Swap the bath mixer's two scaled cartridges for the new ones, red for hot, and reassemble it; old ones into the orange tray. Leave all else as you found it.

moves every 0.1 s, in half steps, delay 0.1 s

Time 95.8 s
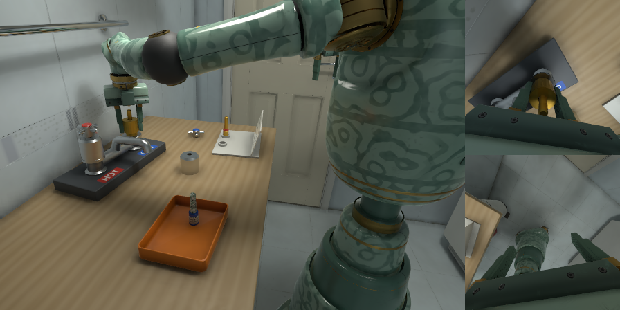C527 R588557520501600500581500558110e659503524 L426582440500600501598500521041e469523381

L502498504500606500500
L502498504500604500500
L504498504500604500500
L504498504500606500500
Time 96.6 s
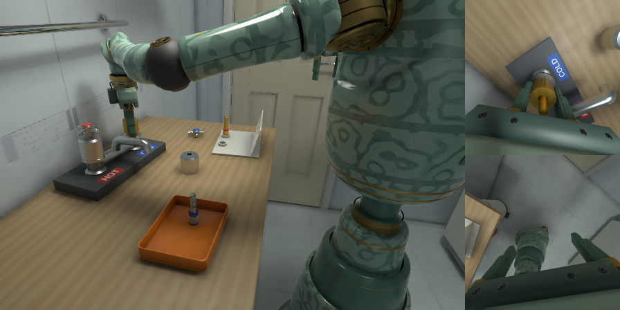C527 R588557520501600500581500558110e659503524 L426582440500600501534501406041e470525382

L506498502500606500500
L506498502500606500500e499500501
L506498502500604500500
L506498500500604500500
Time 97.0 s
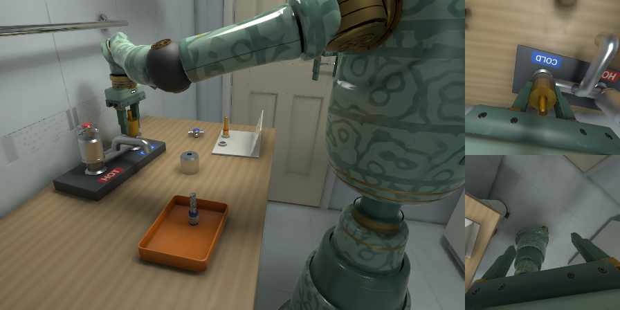C527 R588557520501600500581500558110e659503524 L426582441500600501459501409041e470526382

L506498500500606500500
L506498500500582500500
L506498500500542500500
hold
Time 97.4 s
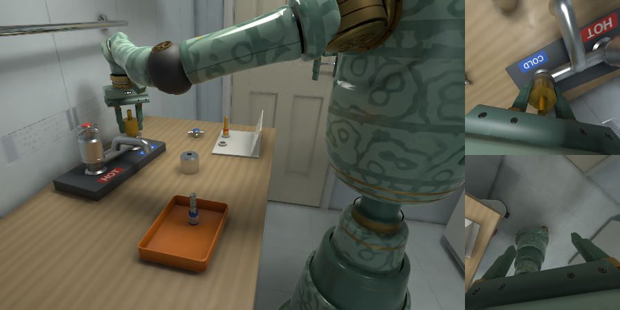C527 R588557520501600499581500558110e660503524 L426582441500600501412501453041e471527382

hold
L504498498500500500510
L504498498500500500509
hold
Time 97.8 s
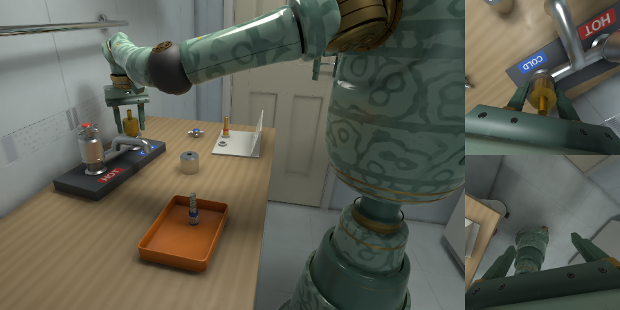C527 R588557520501600500581500558110e659503524 L427582441500600501411501454050e471527382

hold
L500500500500492500500
L500500500500456500500
L500498500500416500500
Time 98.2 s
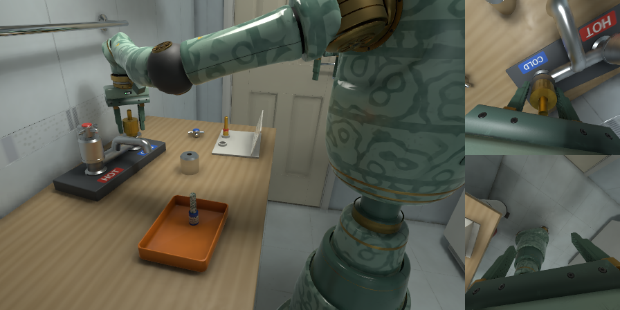C527 R588557520501600499581500558110e659503524 L427582441500600501418501443050e471527382

L501498499500396500500
L501500499500392500500
L500500500500392500500
L500498500500394500500
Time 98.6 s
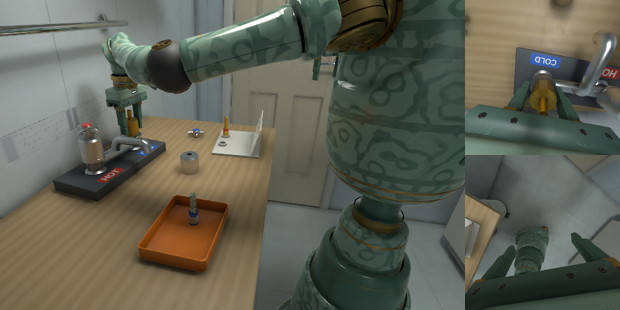C527 R588557520501600500581500558110e659503524 L427582441500600501481501402050e470526382

L501498499500392500500
L501498499500392500500
L500498500500392500500
L500498500500394500500e496488502
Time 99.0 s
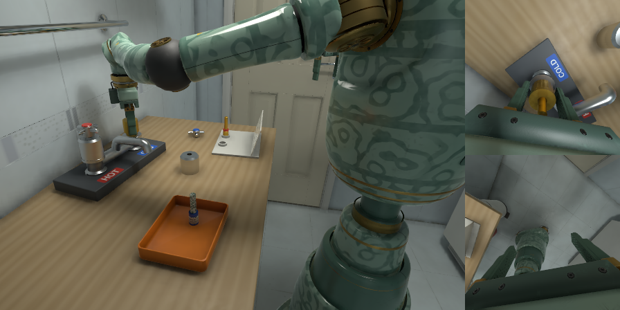C527 R588557520501600500581500558110e659503524 L427582441500600501548501412050e470525382

L501500499500394500500
L501500499500392500500
L501500499500392500500
L500498500499392499500
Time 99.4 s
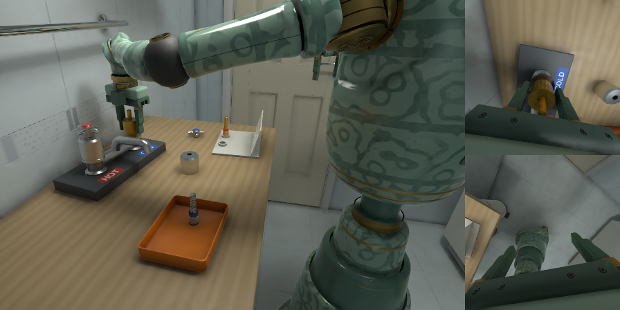C527 R588557520501600500581500558110e659503524 L427582441500600501596500472050e470523381

L500498500500392500500
L500500500500394500500
L501498499500394500500
L501498499500394500500
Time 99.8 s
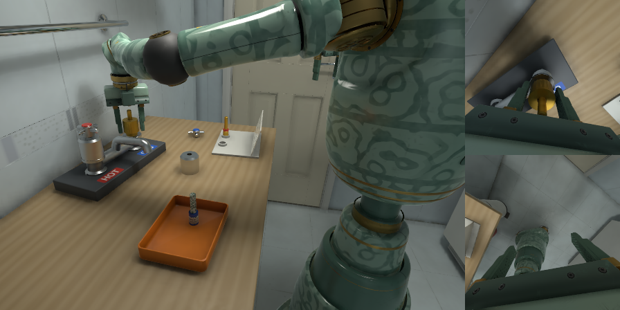C527 R588557520501600500581500558110e659503524 L427582441500600501588499548050e469523381

L501498499500392500500
L500500500500392500500
L500500500500394500500
L500498500500392500500e497486497
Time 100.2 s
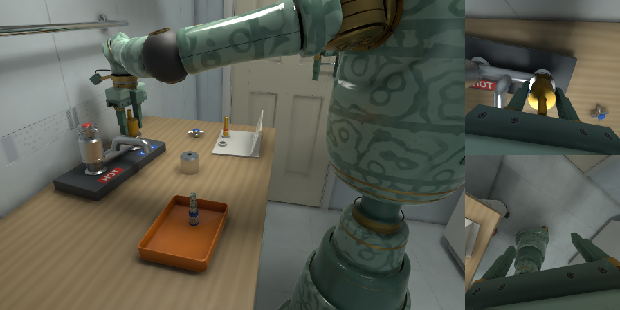C527 R588557520501600500581500558110e659503524 L427582441500600501519499598050e469521381

L500498500500392500500
L501498499500394500500
L503500500500392500500
L501498499500398500460
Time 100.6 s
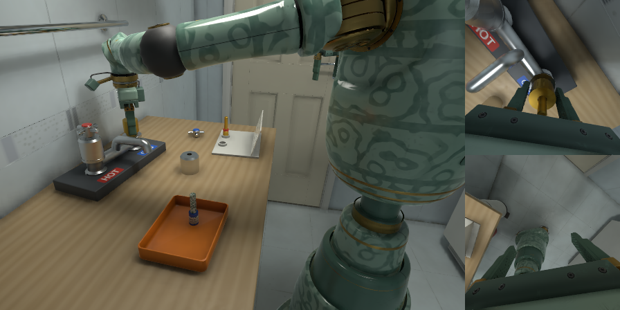C527 R588557520501600500581500558110e659503524 L427582441500600501452500588050e468519381

L500498500500428500460
L500498500500468500460
L500500500500508500490
L501500499500540500490
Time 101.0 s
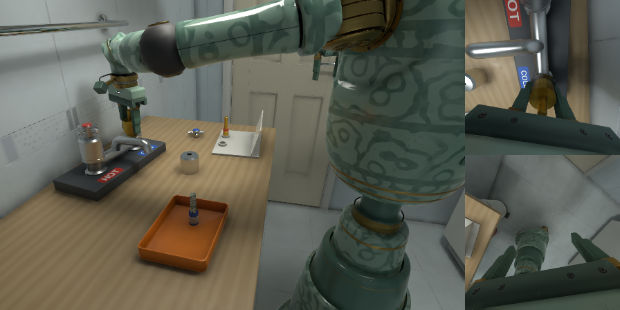C527 R588557520501600500581500558110e659503524 L427582441501600501422500563041e468519381

L501500499500572500490
L500500500500594500500
L500500500500604500500
L500500500501606501500
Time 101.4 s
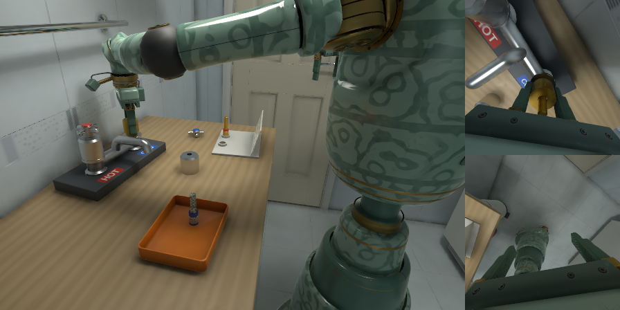C527 R588557520501600500581500558110e659503524 L427582441500600500464500593041e469520381

L500500500500606500500
L501500501500604500500
L501500501501604499500
L501500501501604499500
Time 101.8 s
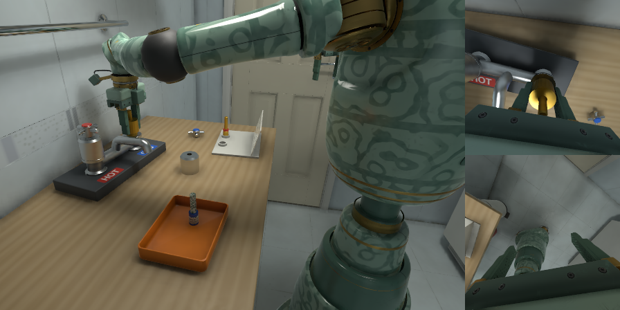C527 R588557520501600500581500558110e659503524 L427582440500600501539500592041e469521381

L501500501500604500500
L500500503500606500500
L500500503501606499500
L502500504501606499500e500500503
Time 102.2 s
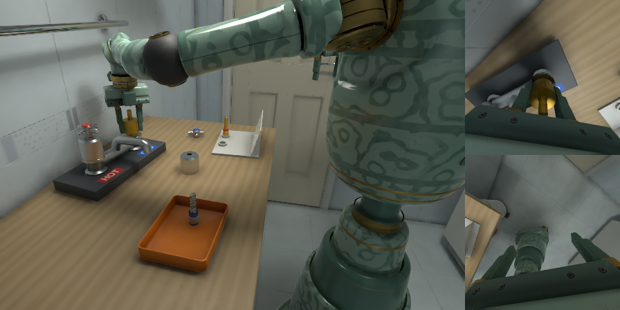C527 R588557520501600500581500558110e659503524 L426582440500600501595500531041e469523381

L503500503500606500500
L503500503500604500500
L503500503499604499500
L503500503499606499500
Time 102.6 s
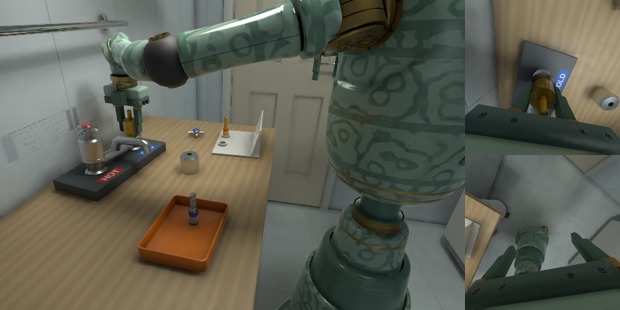C527 R588557520501600500581500558110e659503524 L426582440500600501590501456041e470524381

L503500503499606499500
L503500503499604499500
L504500504499606499500
L506500502499606499500
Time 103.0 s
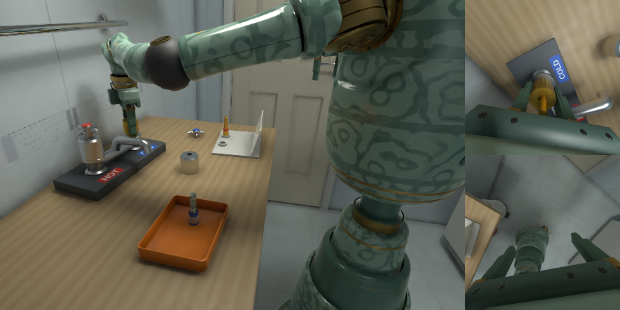C527 R588557520501600500581500558110e659503524 L426582440500600501542501409041e470525381

L504500501499604499500
L504500501499606499500
L504500501499606499500
L504500501499606499500
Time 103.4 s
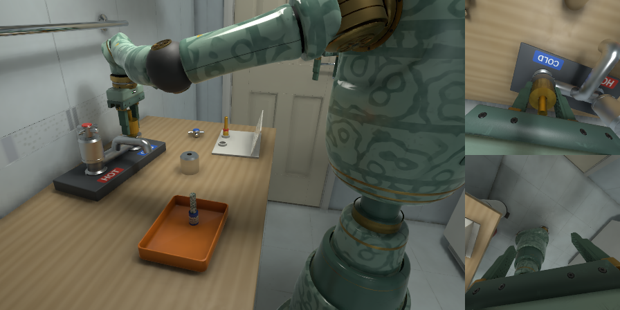C527 R588557520501600500581500558110e659503524 L426582441500600501468501405041e470526382

L504500501499606499500
L504500501499598499500
L504500501499562499500
hold
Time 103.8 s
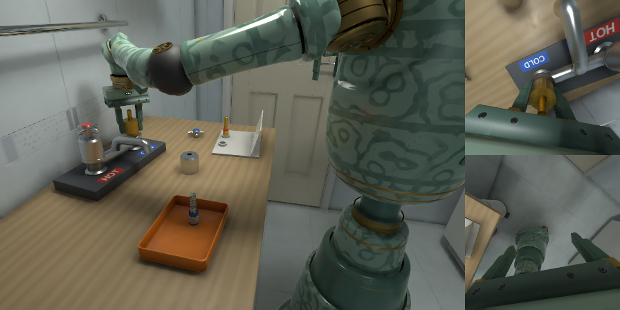C527 R588557520501600500581500558110e659503524 L426582441500600501414501449041e471527382

hold
hold
L503498500499500501510
hold
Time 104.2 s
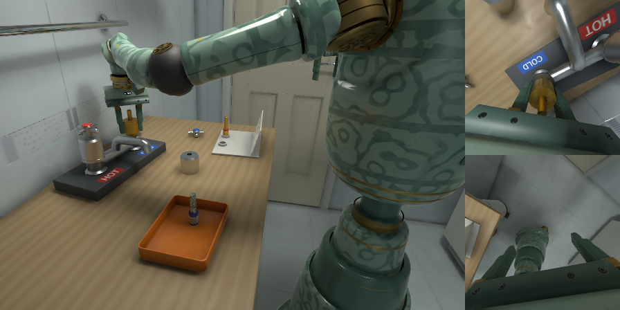C527 R588557520501600500581500558110e659503524 L426582441500600501411501454051e471528382

hold
L501500499
L501500499500476500500
L501500499500434500500
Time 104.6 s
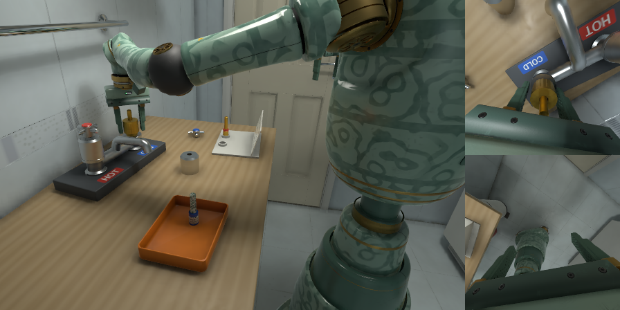C527 R588557520501600500581500558110e660503524 L427582441500600501412500452051e471528382

L500498500500404500500e496488499
L500498500500394500500
L500498500500392500500
L501500499500394500500
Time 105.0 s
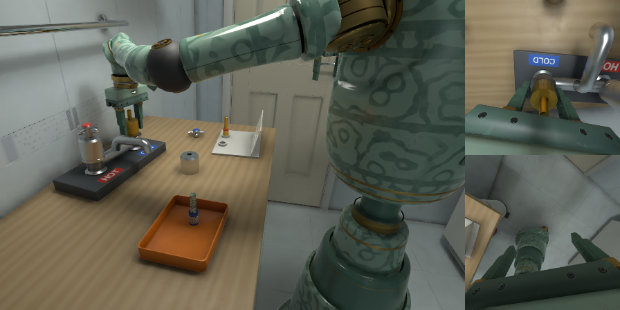C527 R588557520501600499581500558110e659503524 L427582441500600500462500407051e470526382

L500500497500392500500
L501498499500394500500
L500498500500392500500
L500498500500392500500
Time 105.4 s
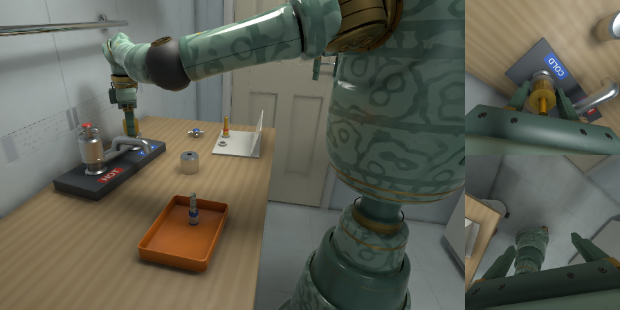C527 R588557520501600500581500558110e659503524 L427582441501600501548500412051e470525382

L500500500500394500500
L501500499500394500500
L501498499500394500500
L500498500500390500500
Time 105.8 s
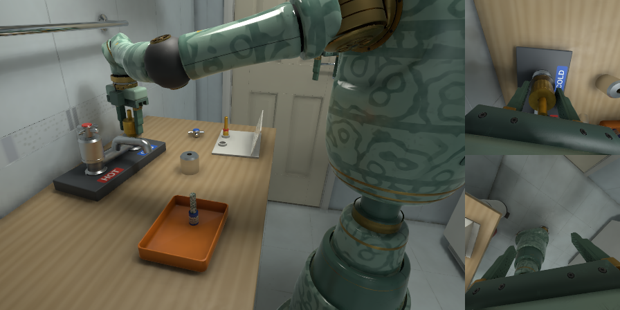C527 R588557520501600500581500558110e659503524 L427582441501600501593500462051e470524382

L500500500499392501500
L501500499499394501500
L501498499500394500500e497488497
L501498499500392500500
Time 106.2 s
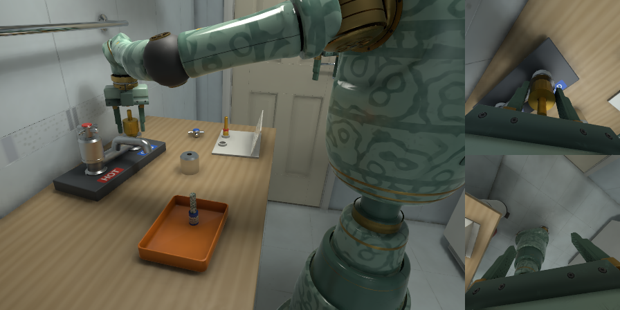C527 R588557520501600499581500558110e659503524 L427583441500600500588500547051e469522381

L500498500500392500500
L500500500500392500500
L500498500501394501500
L501498499501392501500
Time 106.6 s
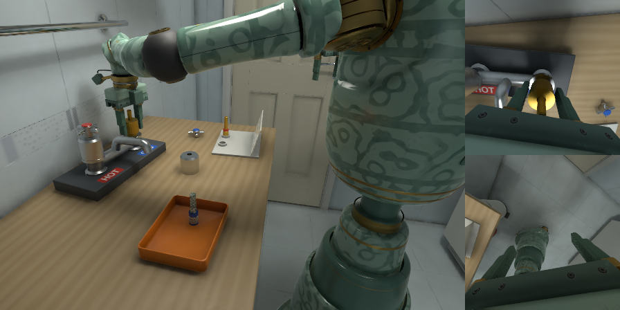C527 R588557520501600499581500558110e659503524 L427582441500600501528499596051e469521381

L501500499500394500500
L501500499500392500500
L501500501500392500500
L501498501500392500500
